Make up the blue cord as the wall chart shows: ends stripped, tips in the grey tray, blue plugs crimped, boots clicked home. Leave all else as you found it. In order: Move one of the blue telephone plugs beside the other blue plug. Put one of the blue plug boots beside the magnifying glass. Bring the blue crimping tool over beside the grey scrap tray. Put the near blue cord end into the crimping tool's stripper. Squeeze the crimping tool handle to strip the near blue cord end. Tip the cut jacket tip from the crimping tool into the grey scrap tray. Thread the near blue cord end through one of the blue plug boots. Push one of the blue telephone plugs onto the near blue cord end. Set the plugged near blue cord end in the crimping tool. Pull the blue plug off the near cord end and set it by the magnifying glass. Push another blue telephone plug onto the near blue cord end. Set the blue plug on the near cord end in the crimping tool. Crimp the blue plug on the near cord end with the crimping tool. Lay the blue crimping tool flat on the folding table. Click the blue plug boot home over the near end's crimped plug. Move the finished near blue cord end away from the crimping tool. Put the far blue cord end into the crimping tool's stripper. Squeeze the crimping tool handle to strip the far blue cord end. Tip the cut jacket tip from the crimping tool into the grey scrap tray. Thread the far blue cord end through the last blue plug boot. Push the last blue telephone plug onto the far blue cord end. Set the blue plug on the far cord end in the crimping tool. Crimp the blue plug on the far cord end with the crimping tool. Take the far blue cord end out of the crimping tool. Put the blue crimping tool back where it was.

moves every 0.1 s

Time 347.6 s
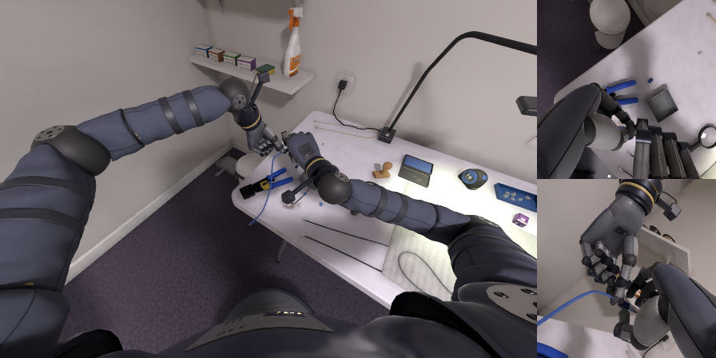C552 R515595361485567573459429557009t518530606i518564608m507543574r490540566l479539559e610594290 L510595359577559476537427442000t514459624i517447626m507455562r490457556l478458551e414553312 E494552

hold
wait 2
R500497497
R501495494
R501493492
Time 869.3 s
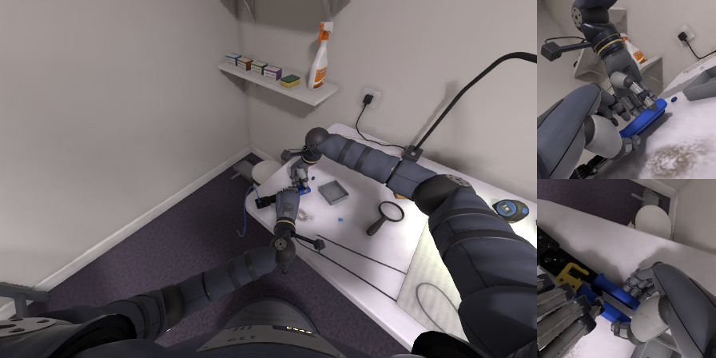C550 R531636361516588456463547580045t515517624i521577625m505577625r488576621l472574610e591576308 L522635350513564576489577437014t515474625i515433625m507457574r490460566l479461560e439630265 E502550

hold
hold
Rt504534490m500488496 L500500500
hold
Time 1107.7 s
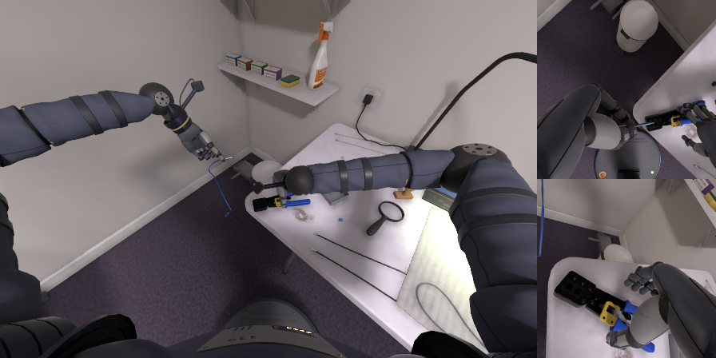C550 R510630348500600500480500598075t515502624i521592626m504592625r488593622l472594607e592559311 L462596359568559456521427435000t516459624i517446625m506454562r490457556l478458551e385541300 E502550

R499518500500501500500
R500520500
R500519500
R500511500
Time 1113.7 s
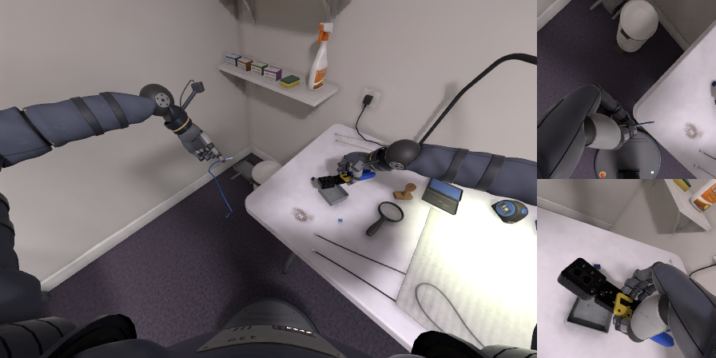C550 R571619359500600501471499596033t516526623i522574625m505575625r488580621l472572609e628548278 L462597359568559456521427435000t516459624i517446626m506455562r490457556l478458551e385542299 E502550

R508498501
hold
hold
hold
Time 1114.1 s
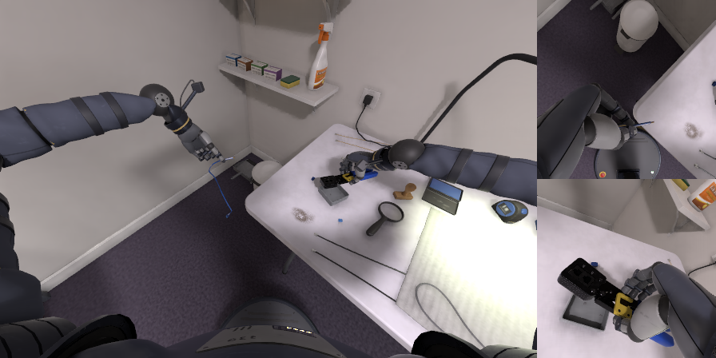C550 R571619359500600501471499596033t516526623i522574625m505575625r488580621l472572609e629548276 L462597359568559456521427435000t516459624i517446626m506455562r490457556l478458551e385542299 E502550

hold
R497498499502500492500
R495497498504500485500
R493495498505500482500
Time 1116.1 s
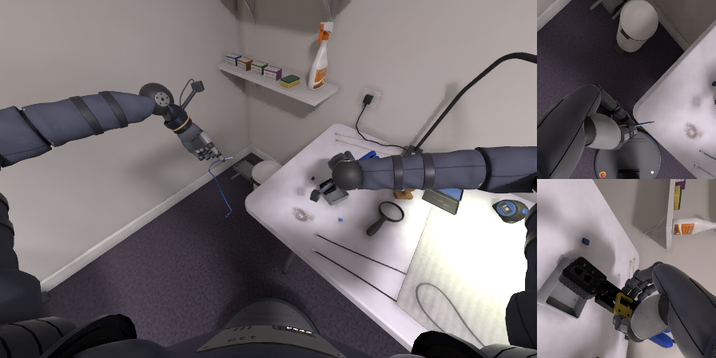C550 R567615358564574520470500595033t516526623i521574625m505575625r488579621l472572609e613546297 L462597359568559456521427435000t516459624i517446626m506455562r490457556l478458551e385541299 E502550

hold
R500499500500500501500
R502498500498500508500
R505496501495500514500e517496482
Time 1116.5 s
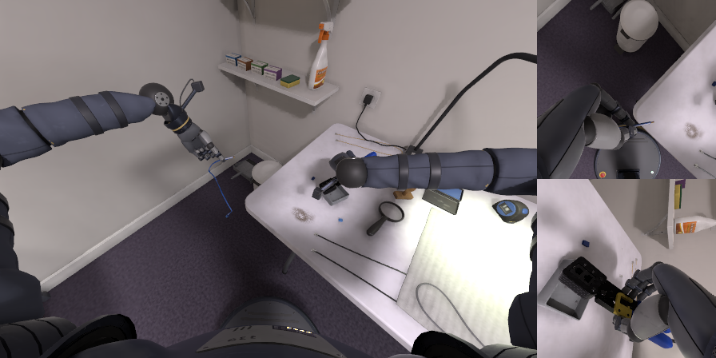C550 R568615358558579518470500595033t516526623i520574625m504575625r488579621l472572609e615546295 L462597359568559456521427435000t516459624i517446626m506454562r490457556l478458551e386541299 E502550

R506496501495500517500e519494479
R505497501495500518500 Lt501491497
R504499503495500518500
R503500504495500518500
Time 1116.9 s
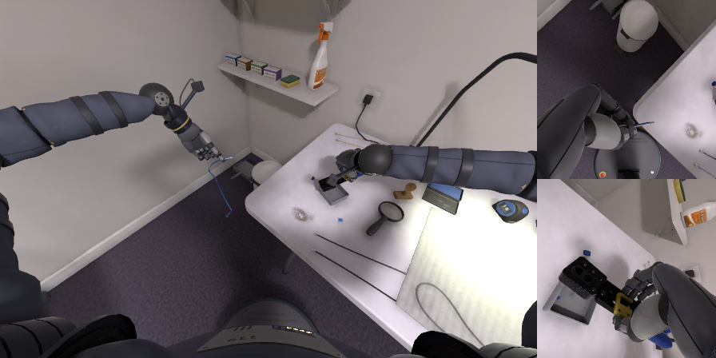C550 R569616359535593511470500595033t516526623i520574625m504575625r488579621l472572609e622545287 L462596359568559456521427435000t516459624i517446626m506455562r490457556l478458551e385541299 E502550

R500500506495500518500
R497500508495500517500
R494500512495500517500
R491501515495500517500
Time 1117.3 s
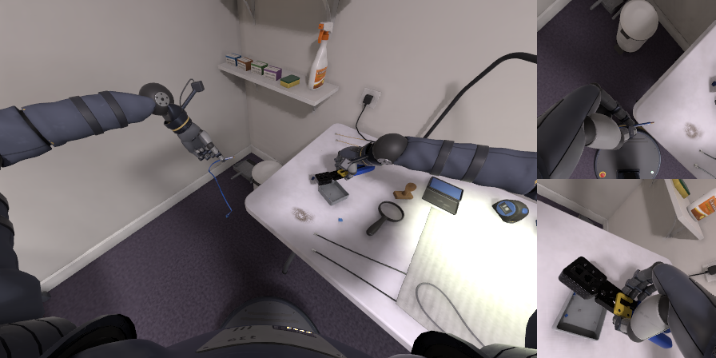C550 R566617363510599503470500595033t516526623i520574625m504575625r488579621l472572609e625547283 L462596359568559456521427435000t516459624i517446626m506455562r490457556l478458551e385542299 E502550

R487500516497500513500
R486499514498500507500
R491499508
R497498503
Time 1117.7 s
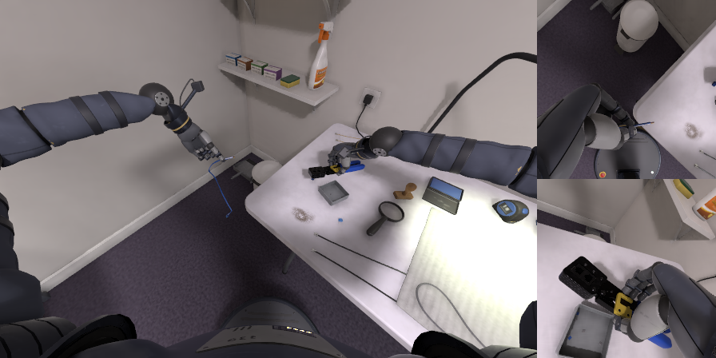C550 R562617368500600500470500595033t516526623i520574625m504575625r488579621l472572609e622548287 L462597359568559456521427435000t516459624i517446626m506455562r490457556l478458551e385541299 E502550

hold
hold
R488502495501501500500e497499504
R476506490500502500500e493501509
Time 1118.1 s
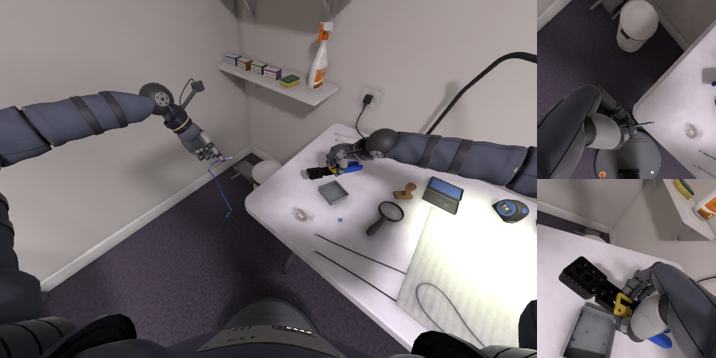C550 R558618367500600501471500596033t516526623i520574625m504575625r488579621l472572609e621548288 L462596359568559456521427435000t516459624i517446626m506455562r490457556l478458551e385541299 E502550

R471507487e491503511
R471507487500501500500e492504510
R472507488500502500500e491505511
R472507488e489506513
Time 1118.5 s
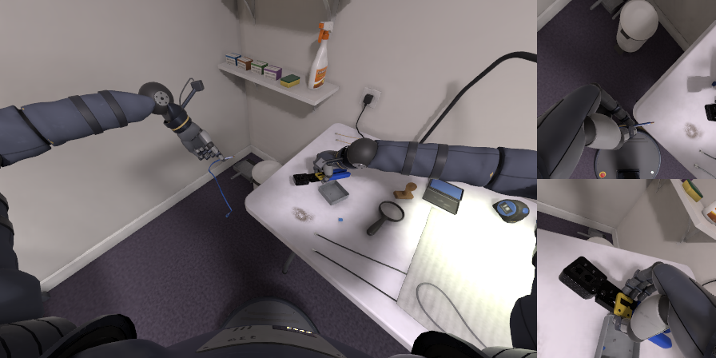C550 R546621361500600500473500596033t516526623i520574625m504575625r488579621l472572609e617549293 L462596359568559456521427435000t516459624i517446626m506455562r490457556l478458551e385541299 E502550

R472507488500501500500e487505514
R472508488500501500500
R472508488500501500500t501531489r500497499
R472507488500502500500
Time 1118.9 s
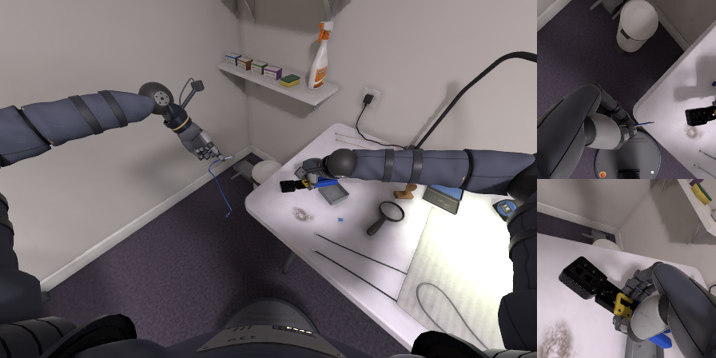C550 R534625356500600500475500597033t516526623i520574625m504575625r488578621l472572609e611552299 L462596359568559456521427435000t516459624i517446626m506455562r490457556l478458551e385541299 E502550

R472507488
R472507489500501500500
R472507488500501500500e480507514
R473507488500502500500e480508513
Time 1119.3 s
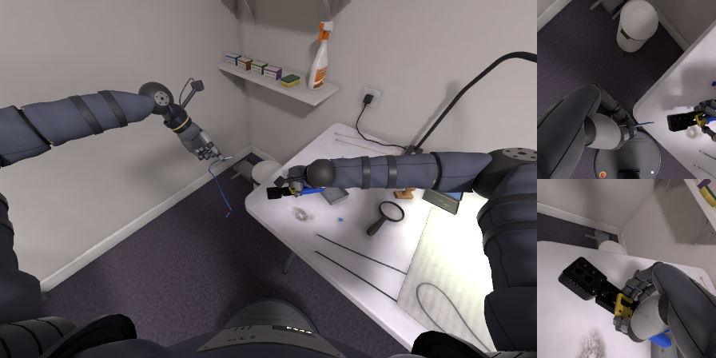C550 R522629351500600500477500597034t515525623i520574625m504575625r488578621l472572609e603556305 L462596359568559456521427435000t516459624i517446626m506455562r490457556l478458551e385541299 E502550

R474508488e480509512
R476509490501501500500e480509511
R484509493
R493508497
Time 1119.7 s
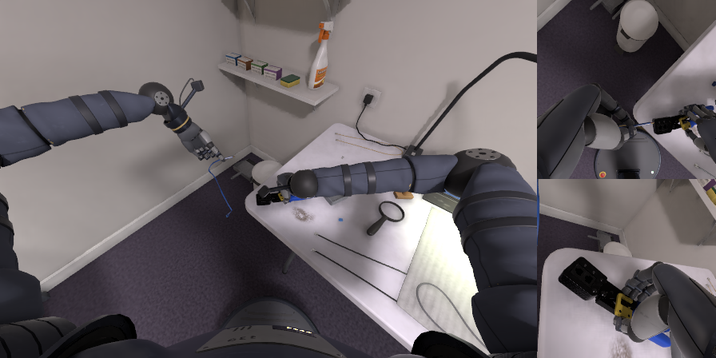C550 R513633348501600501479500598034t515525623i520574625m504575625r488578621l472572609e595560309 L462596359568559456521427435000t516459624i517446626m506455562r490457556l478458551e386541299 E502550

R499509499t503532488
R500510499
R500509500
R500507500
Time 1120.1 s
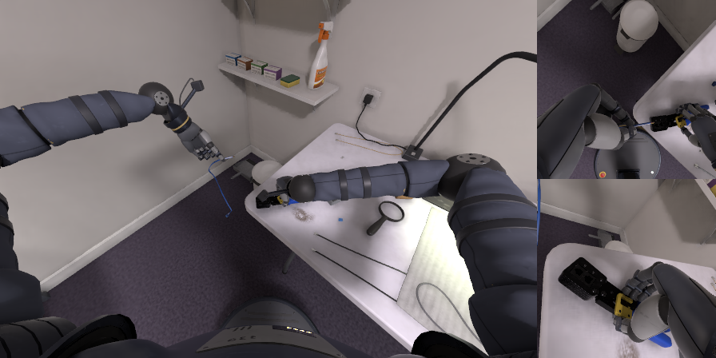C550 R513638348501600501479500598034t515525623i520574625m504575625r488577621l472572609e594563309 L462596359568559456521427435000t516459624i517446626m506455562r490457556l478458551e385541299 E502550

R500504499
hold
hold
R500501500t502525492i500481495m500492498
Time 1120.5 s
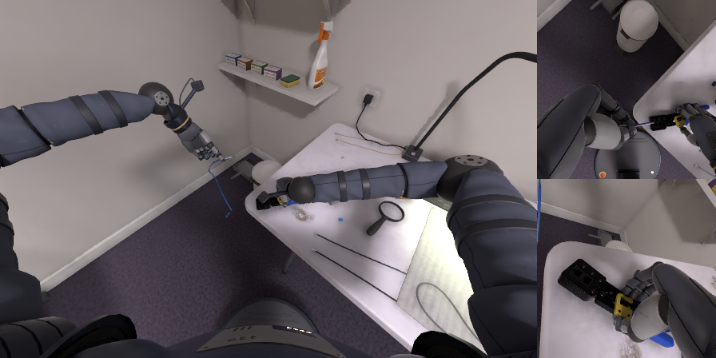C550 R513638348501600501479499598034t515525623i520574625m504575625r488578620l472572609e594564309 L462596359568559456521427435000t516459624i517446626m506455562r490457556l478458551e385541299 E502550

Rt501509498i500493499m500497499r500499500
Rt500499500i500501500m500501500r500501500l500501500
Rt500499500i500502500m500502500r500502500l500503500
Rt499501500i500503500m500503500r500504500l500504500
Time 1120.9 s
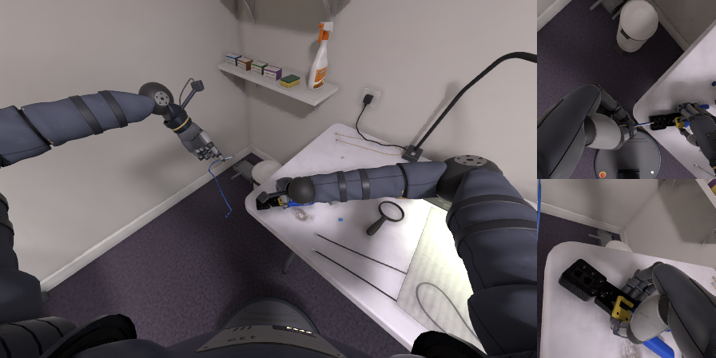C550 R513638348501600501479499598043t516519624i520577626m504577625r488580620l472574609e594564310 L462596359568559456521427435000t516459624i517446626m506455562r490457556l478458551e385541300 E502550

Rt499501499i500503500m500504500r500504500l500505500
Rt499489500i500511500m500512500r500511500l500513500
Rt499480499i500517499m500517500r500516501l501515499
Rt499480499i501511499m500511500r499513501
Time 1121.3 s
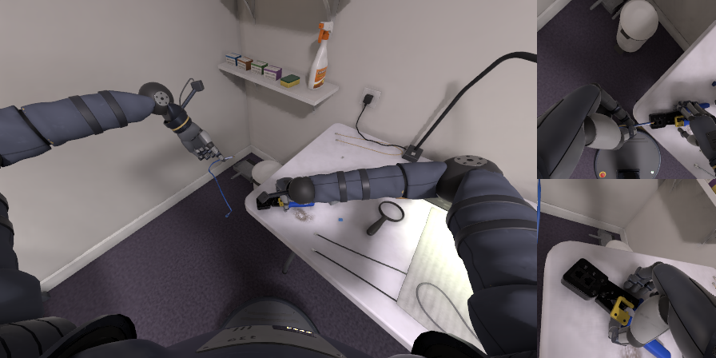C550 R513639348501600501479499598073t515504624i520592625m504593625r488595621l472590609e594565309 L462596359568559456521427435000t516459624i517446626m506455562r490457556l478458551e385541299 E502550

Rt500492500i501503500m500502500r499505501l500505498
Rt500501500r500497500
Rt500504501r500495500
hold
hold
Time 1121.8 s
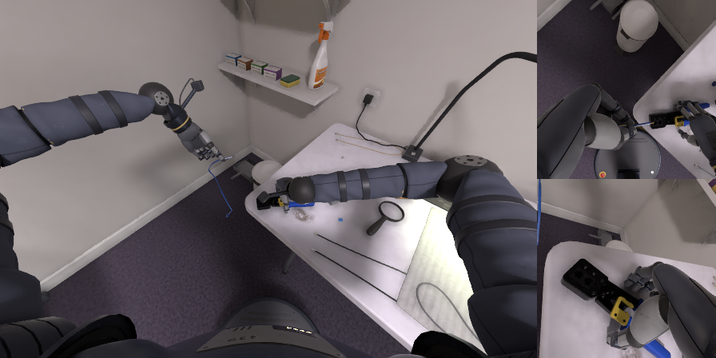C550 R513639348501600501479499598075t514502624i521592626m504592625r488593621l473590609e594564309 L462596359568559456521427435000t516459624i517446626m506455562r490457556l478458551e385541299 E502550

R500485500
R500470500e504481501
R500465499e505475501
R500468499
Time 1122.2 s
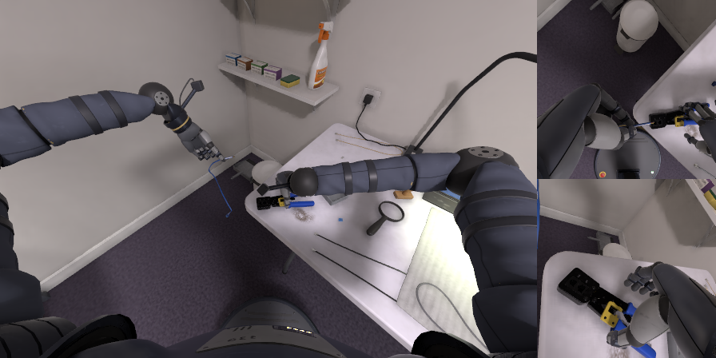C550 R513629348500600501479499598074t514502625i521592626m504592625r488593621l473590609e595558310 L462596359568559456521427435000t516459624i517446626m506455562r490457556l478458551e385541299 E502550

R500480500
hold
hold
hold
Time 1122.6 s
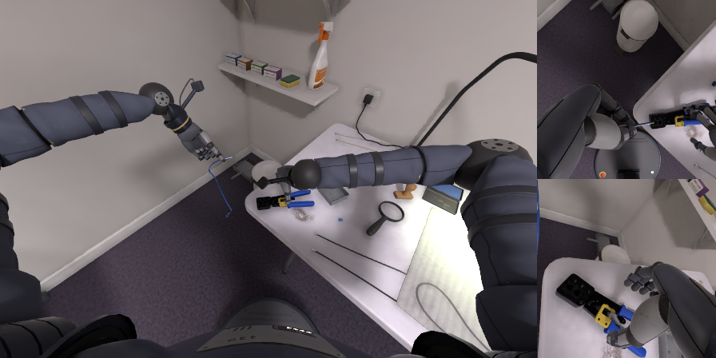C550 R513624348501600501479500598074t514502625i521592626m504592625r488593621l473590609e596555310 L462596359568559456521427435000t516459624i517446626m506455562r490457556l478458551e385541299 E502550

hold
Rt501498500i499502500m500494499r500498500
Rt500494500i497507500m500474491r500483497l500498501
Rt500489499i495511499m501460473r501456480l504469498
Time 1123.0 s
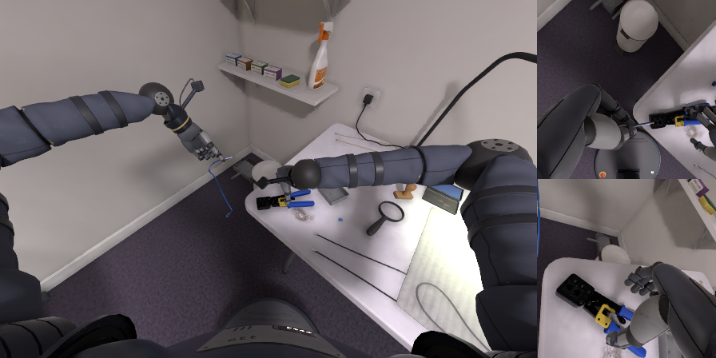C550 R513624348501600501479500598073t515499625i520595626m504581623r488587621l473589609e596555310 L462596359568559456521427435000t516459624i517446626m506455562r490457556l478458551e385541299 E502550

Rt500489498i495510498m502464458r502454460l507450477
Ri498506498m500480462r502471451l505458454
Rt500496499i497504498m501493479r501491468l502485456
Ri499501500m501499492l500500478
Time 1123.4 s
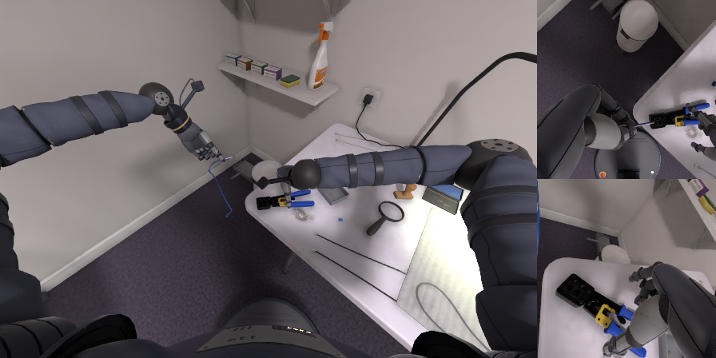C550 R513624348501600501479500598071t515489623i516605624m506544577r490540570l479537567e596555310 L462596359568559456521427435000t516459624i517446626m506455562r490457556l478458551e385541300 E502550

Rm500500497r500501497l500502493
Rr500500498
Rl500500498
R502499501t501509502i500492502
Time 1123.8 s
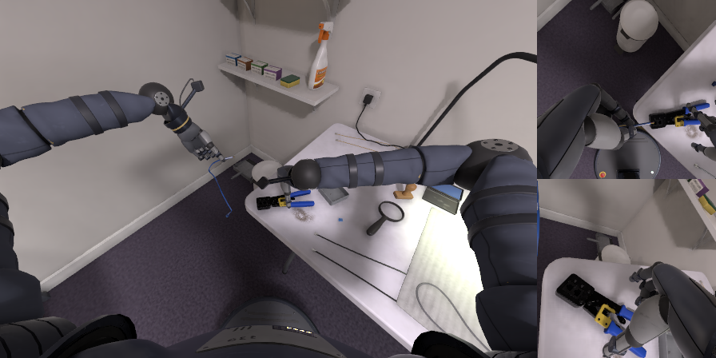C550 R513624348501600501479500598071t515488623i515605624m506544574r490540566l478539560e596555310 L462596359568559456521427435000t516459624i517446626m506455562r490457556l478458551e385541299 E502550

R512496511t501516502i500489502
R524493523t500516498i499486498
R531493528t500511493i500489494
R532495529t500510487i500488486
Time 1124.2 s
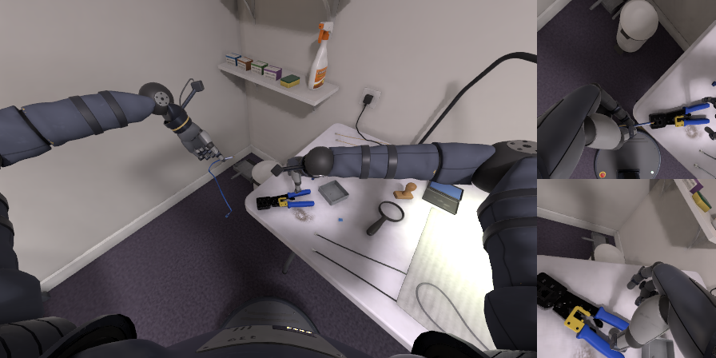C550 R523621357501600501479500598042t515507620i515586621m506544574r490540566l478539560e601553306 L462596359568559456521427435000t516459624i517446626m506455562r490457556l478458551e385541300 E502550

R527499525500493501500t501510486i501489485e516494489
R522504520500485500500t501512489i501490489e514494490
R520508517500482500500t501512494i501490496e511496492
R519511516500481500500t500508498i501490499
